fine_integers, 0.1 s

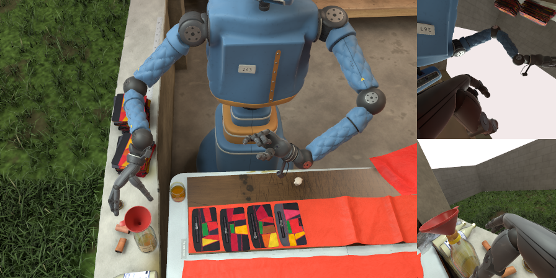R 646 -466 127, 69 29 -66, 39 -92 1, 96, tips 17 -13 122, 29 106 124, 6 107 125, -18 107 121. L 527 -62 265, 57 -62 55, 81 53 -25, 31, tips 17 -14 123, 26 -79 125, 6 -44 75, -13 -40 67. Camera 1230 -204 1283, -59 0 -81, 2 100 -2
64552,-46626,12738,-26736,-5512,-12018,9600,1685,-1264,12189,2904,10576,12354,560,10669,12488,-1796,10661,12097,52722,-6221,26451,2722,10063,-10311,3126,1658,-1356,12341,2647,-7907,12495,560,-4356,7462,-1312,-4045,6673

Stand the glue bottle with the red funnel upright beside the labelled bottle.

64323,-46787,12973,-26727,-5525,-11992,9600,1695,-1295,12180,2905,10570,12357,560,10690,12485,-1801,10659,12092,52737,-6223,26395,2722,10074,-10311,3108,1666,-1330,12340,2621,-7930,12496,560,-4388,7421,-1320,-4057,6656
